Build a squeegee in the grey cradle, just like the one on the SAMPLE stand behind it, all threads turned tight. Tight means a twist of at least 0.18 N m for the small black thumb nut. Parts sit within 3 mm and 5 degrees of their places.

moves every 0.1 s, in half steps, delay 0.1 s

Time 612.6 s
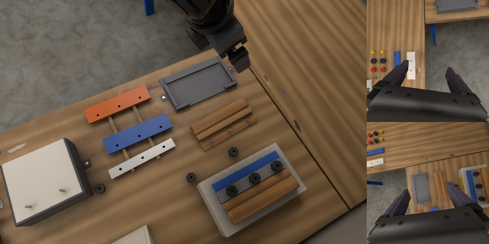C568 R527597329541587528548505412094e444508267 L509615453529591471406521472094e429547515

hold
B496497500
B485491500
B471483499
B461476499
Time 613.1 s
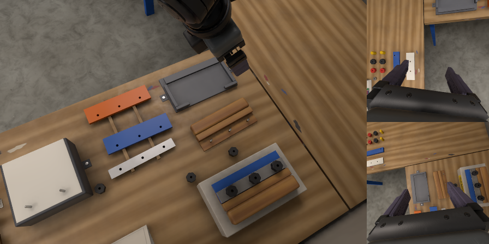C568 R522597321541587528548505412094e440508261 L504615444529591471406521472094e425547509

B457473499
B460475499
B469481500
B482489500
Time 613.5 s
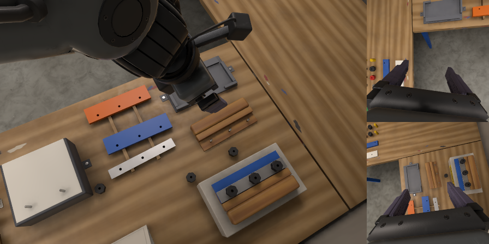C568 R512597304541587527547505412094e429508243 L495615428529591470406521472094e415547491

hold
hold
hold
hold
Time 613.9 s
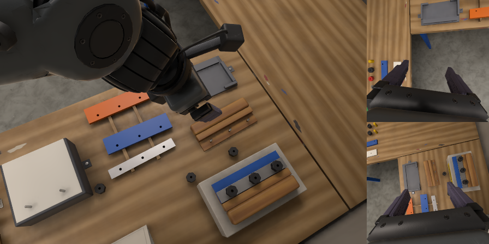C568 R512597304541587528547505412094e428508242 L494615428529591471406521472094e414547490

hold
hold
hold
R501500498500502500500
R505502498502506501500
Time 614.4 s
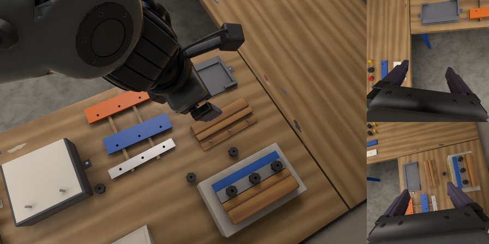C568 R512597304542587527547505412094e428508242 L494615427529591471406521472094e414547490

R510506498504512504500
R513512496508518506500
R517514493511524510500e515522496
R521518493512530511500e518530496
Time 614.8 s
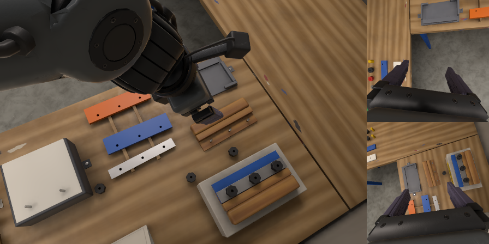C568 R514599303541587527537511408094e431511242 L494615427529591471406521472094e414547490

R527522496514536512500e525530499
R529526492516542517500e532530503
R531528491518548518500e534536504
R534534495520552519500e538542505
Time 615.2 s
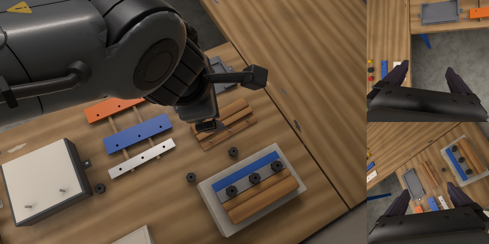C568 R521605301539589525502527404094e437518242 L494615427529591471406521472094e414547490

R535538497519556521500e541544507
R534542499520560523500e544546511
R533544501520564523500
R531546505519566525500
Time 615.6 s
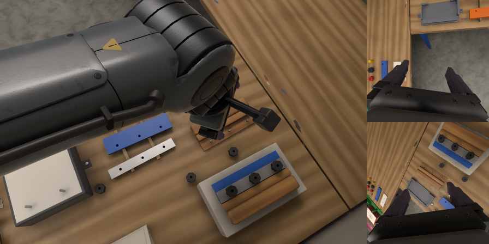C568 R528613301535591523460536416094e447528244 L494615427529591471406521472094e414547490

R529546508518568527500
R529546513516570526500
R528548516514570525500
R523546521512570526500
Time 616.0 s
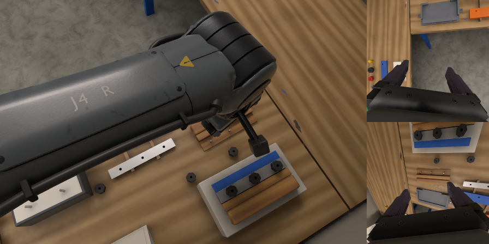C568 R535625303526595519414532460094e458538251 L494615427529591471406521472094e414547490

R522544522510570525500e553536542
R521540526506570523500
R518536527504568522500
R512534529503564521500e545526549
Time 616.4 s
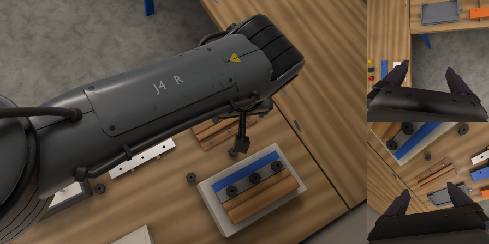C568 R539633308518597514402517505094e469546261 L494615427529591471406521472094e414547490

R511530528502562519500e539520547
R511524528499560515500e537520547
R506522528497556514500e536520549
R506518528495550513500e530514547
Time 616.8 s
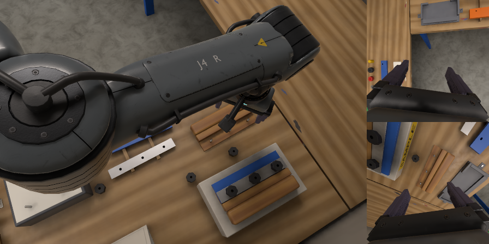C568 R542640315508599508416503554094e478550271 L494615427529591471406521472094e414546490

R504514524496546512500e529510544
R503510521496540509500
R504508520495534506500
R503506517495530506500
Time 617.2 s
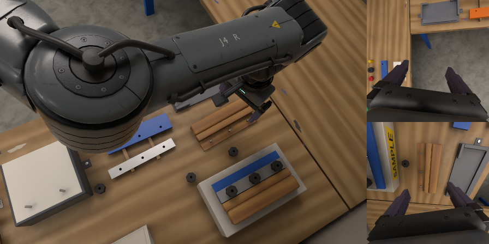C568 R543642319503600503434500575094e483553280 L494615427529591471406521472094e414547490

R503504513496524504500
R502504510498518504500
R499502506499512502500
hold
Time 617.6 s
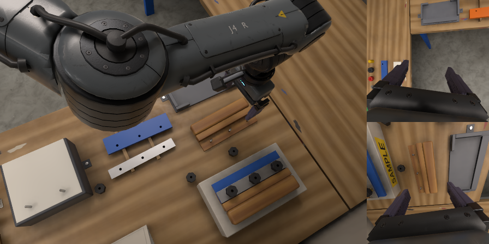C568 R543643322500600501448500586094e485554284 L494615427529591471406521472094e414547490

hold
R500500500
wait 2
R500520500500502500494e505500507
R500540500500502500487
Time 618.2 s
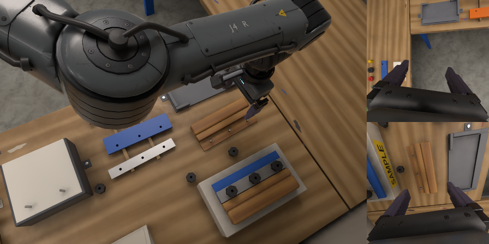C568 R543645322500600500450500586094e485554285 L494615427529591471406521472094e414547490

R502552501
R500556500500500500482
R499550502
R500538500
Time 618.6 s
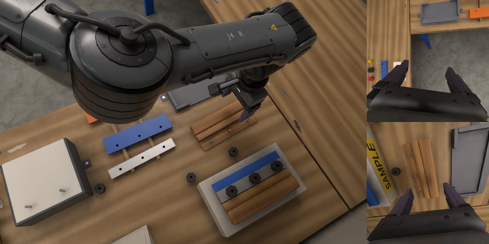C568 R543655322500600500450500587076e485559288 L494615427529591471406521472094e414547490

R500528500
R501518498
R502508501
R500502500500500500497
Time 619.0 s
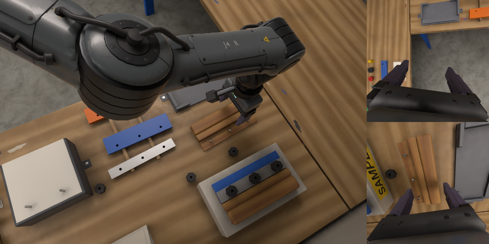C568 R543660322500600500450500587076e485561290 L494615427529591471406521472094e414547490

R500500500500500500497
hold
hold
hold
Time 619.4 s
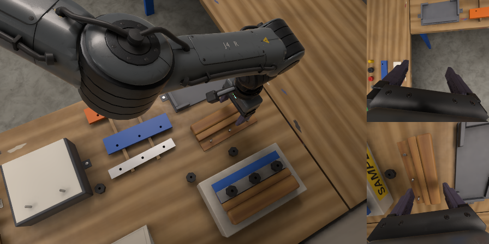C568 R543660322500600500450500587073e485561290 L494615427529591471406521472094e414547490

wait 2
R496518503
R496536504500498500500
R496544503
R500540500
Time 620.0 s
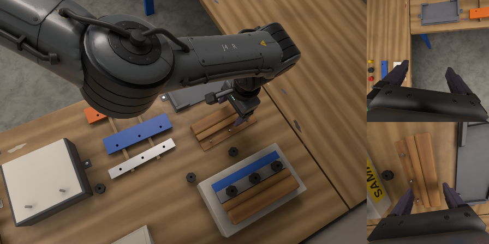C568 R543665323500600500449500586073e485564292 L494615427529591471406521472094e414547490

R500530500
R500522500498500499500
hold
hold
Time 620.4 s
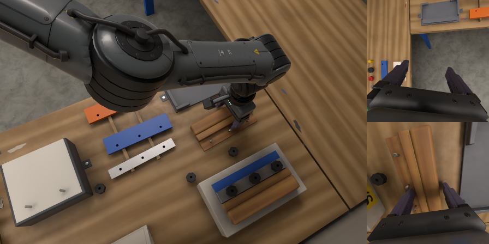C568 R542672323500600500449500586073e485566295 L494615427529591471406521472094e414547490

R501500498
R500500500500500500460
R500500500500500500460
R500500500500500500460
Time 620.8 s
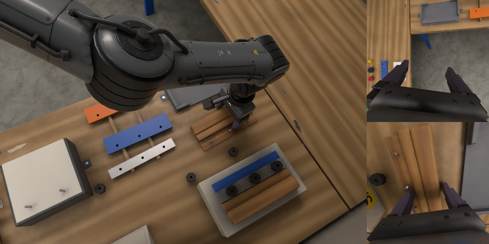C568 R543672323500600500449500586073e485566295 L494615427529591471406521472094e414547490

hold
R500500500500500500460
R500500500500500500490
R500500500500500500490
R500500500500500500490
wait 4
R500476500
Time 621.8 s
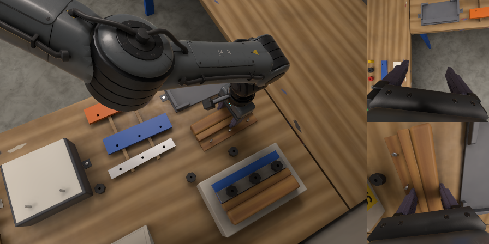C568 R543672323500600500449500586056e485566295 L494615427529591471406521472094e414547490

R499452502500496500500
R496444504500474500500
R489448512500450500500
R482468518499438502500
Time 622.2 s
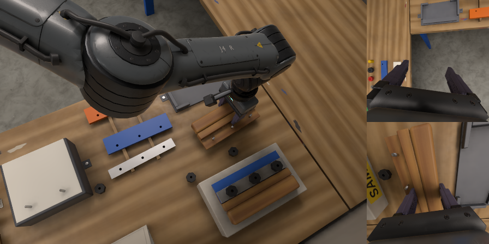C568 R542662324501600500438501578056e485561289 L494615427529591471406521472094e414547490

R482488518499434502500
R480498517500432500500e504486496
R480498517500430500500
R482498518500430500500
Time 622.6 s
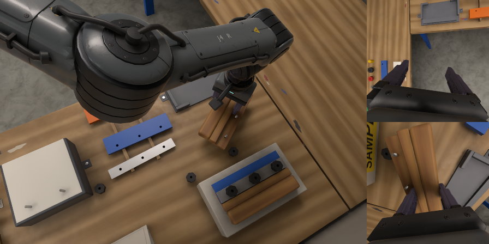C568 R537660328501600500407501537056e485558288 L494615427529591471406521472094e414547490

R481500520499432502500
R482500518499432502500
R484498519500432500500
R482498518500432500500
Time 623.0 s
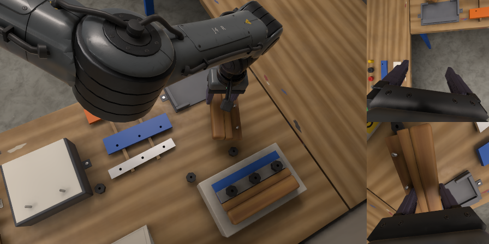C568 R533660332500600500401500485056e486556288 L494615427529591471406521472094e414547490

R482498518500430500500
R482498518500430500500
R482498518500432500500e504488502
R482500518500432500500e506486505
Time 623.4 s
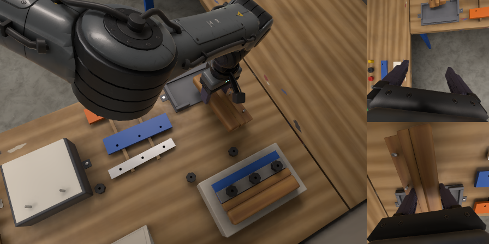C568 R529660336500600500423500436056e486555288 L494615427529591471406521472094e414547490

R482498518500430500500
R482498518500430500500
R482498518500432500500
R482498518500432500500
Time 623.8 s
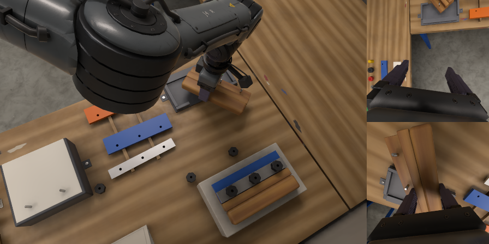C568 R525660340500600500466500406056e487553289 L494615427529591471406521472094e414547490

R482498518500430500500
R482498518501430498500
R482500518501434498500
R484508514500444500500e507490513
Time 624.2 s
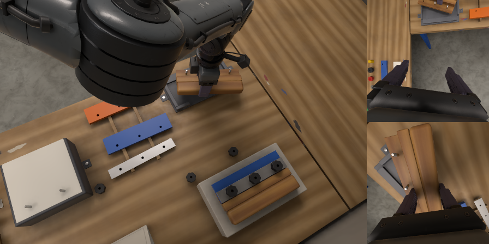C568 R521660344500600500519500402056e488552291 L494615427529591471406521472094e414547490

R487514512500456500500e506496514
R494518508500474500500
R497520501500490500500
R500512500
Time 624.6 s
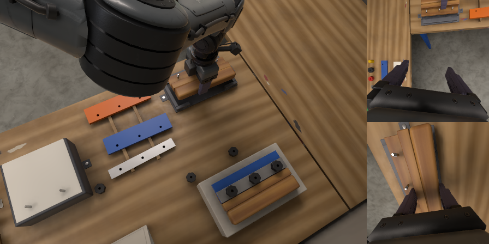C568 R519664346500600500545500411056e489552293 L494615427529591471406521472094e414547490

hold
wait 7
R502498501
hold
R502498501
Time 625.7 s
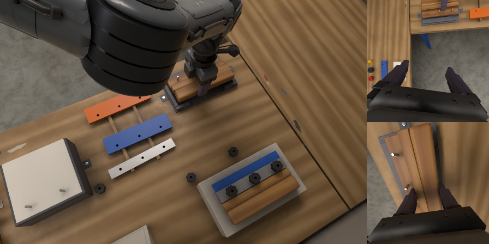C568 R519665346500600500546500411056e489552294 L494615427529591471406521472094e414547490

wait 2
R501500498
R502504496500498500500
R500508496
R501508498
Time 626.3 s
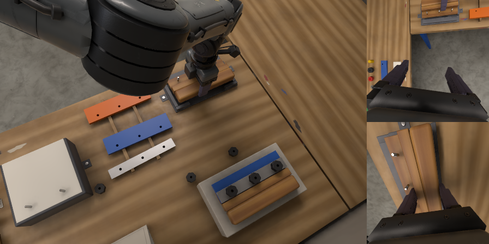C568 R519666346500600500547500412056e489553294 L494615427529591471406521472094e414547490

R500508500
R500510500
R500510500
R499510497
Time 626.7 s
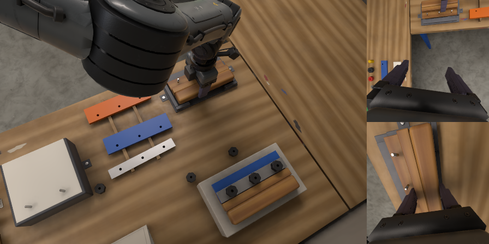C568 R519668346501600501547500412056e489554294 L494615427529591471406521472094e414547490

R498512499499500502500
R498512499
R500498500500500500500
hold
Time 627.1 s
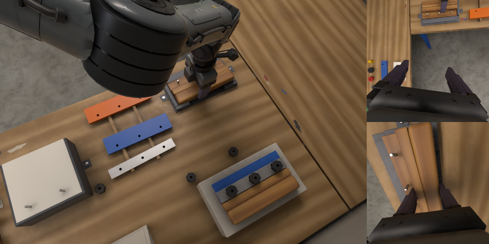C568 R519669346501600501547500412056e489554294 L494615427529591471406521472094e414547490

hold
hold
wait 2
R500498500499500502500
R500494500
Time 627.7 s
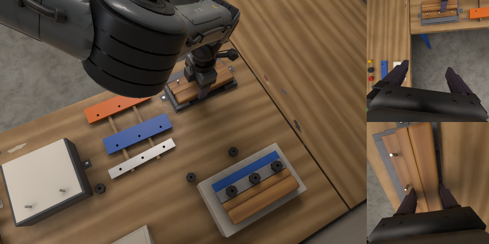C568 R519669346501600501547500412056e489554294 L494615427529591471406521472094e414547490

R500492500
R500490500
R501490498499502502500
R501496498
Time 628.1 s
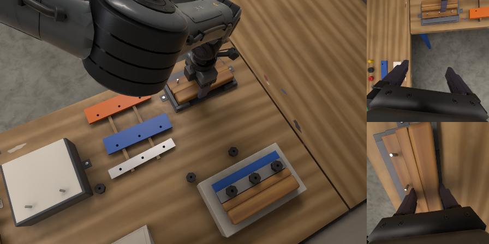C568 R519667345499600500546500411056e489554294 L494615427529591471406521472094e414547490

R500504500
R500508500
R500508500
R502508501501500498500
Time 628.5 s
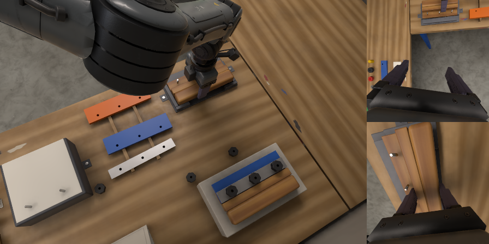C568 R519668345499600500546500411056e489554295 L494615427529591471406521472094e414547490

R500508500
R500508500
R500512500
hold
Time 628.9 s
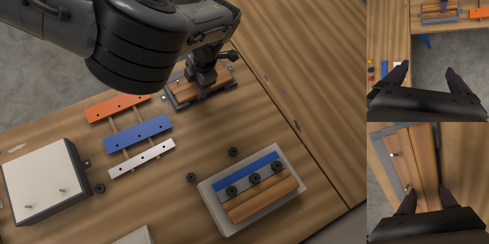C568 R519670346499600500546500411056e489555296 L494615427529591471406521472094e414547490

R500498500500500500500
hold
hold
hold
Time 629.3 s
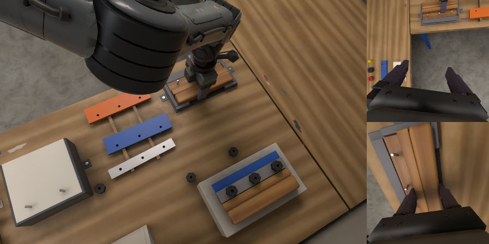C568 R519670345499600500546500411056e489555295 L494615427529591471406521472094e414547490

hold
hold
R500500500500500500512
R500500500501500498500
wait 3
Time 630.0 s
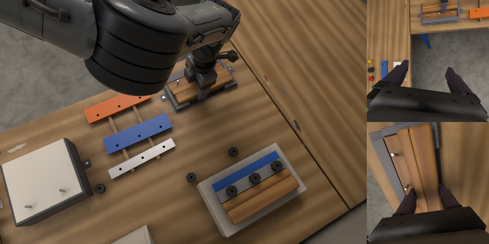C568 R519670345499600500546500411068e489555295 L494615427529591471406521472094e414547490

hold
hold
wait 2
R498476499
R494454495501500498500
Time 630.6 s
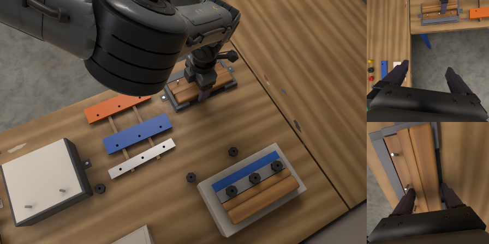C568 R518666346500600500546500411068e489554294 L494615427529591471406521472094e414547490

R475452474505500489500
R449464454511500479500
R432480439513502473500
R429492437514502471500
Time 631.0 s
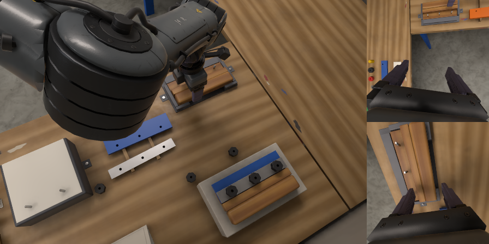C568 R507659335516598508545500411068e480549274 L494615427529591471406521472094e414547490

R428496439517500471500
R426496438517500471500
R430496438515502470500
R435496443514502471500
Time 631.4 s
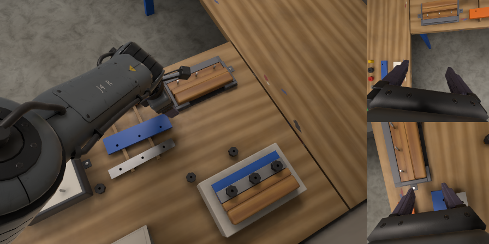C568 R493659323535592518545500411068e460544252 L494615427529591471406521472094e414547490

R438494444515502474500
R440494445513500473500
R447500449511500474500
R462512461510500480500
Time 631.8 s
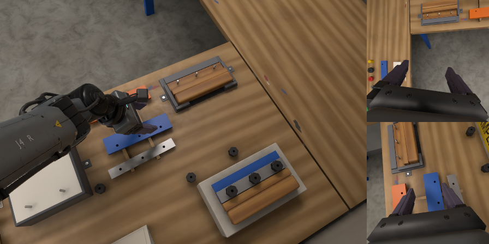C568 R480657312552582525543500410068e450541246 L494615427529591471406521472094e414547490

R478522478506500487500
R491522491
R498518499
hold
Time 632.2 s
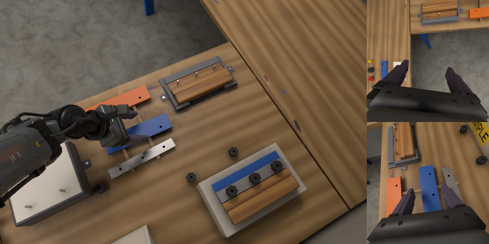C568 R477662309556578527543500410068e452545248 L494615427529591471406521472094e414547490

hold
hold
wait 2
R500518500
R500534500500498500500e510528512
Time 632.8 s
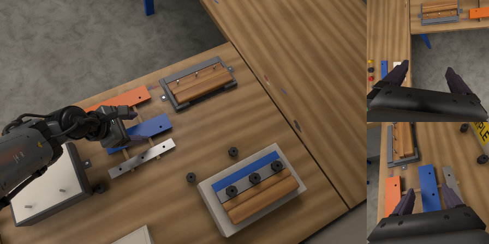C568 R477663308556578527543500410068e453547249 L494615427529591471406521472094e414547490

R500532500e504528509
R496524498
hold
hold
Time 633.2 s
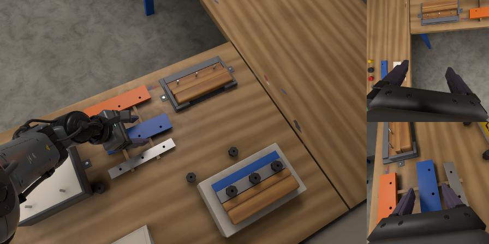C568 R477668309556578528544500410068e454551250 L494615427529591471406521472094e414547490

R501500498
R501500498500500500460
R500500500500500500460
R500500500500500500460
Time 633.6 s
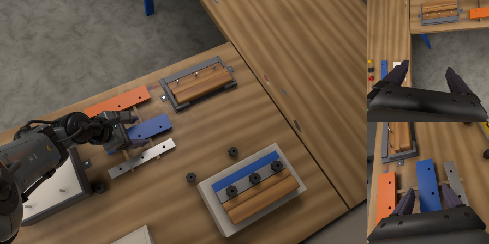C568 R477668308556578528544500410068e454551250 L494615427529591471406521472094e414547490

R500500500500500500460
R500500500500500500460
R500500500500500500490
R500500500500500500490
R500500500500500500490
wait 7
R498500499
hold
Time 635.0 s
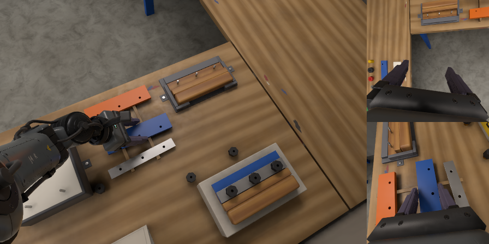C568 R477668308556578528544500410050e454551250 L494615427529591471406521472094e414547490

hold
R500478500
R503456504
R518444518
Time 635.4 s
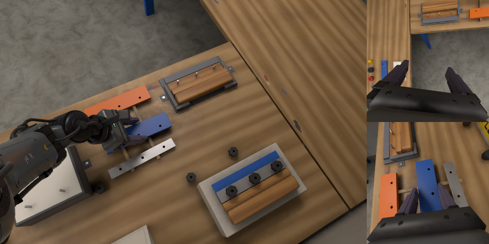C568 R477662309556578527544500410050e453547248 L494615427529591471406521472094e414547490

R534444539
R549462563
R557486573500498500500
R562498578
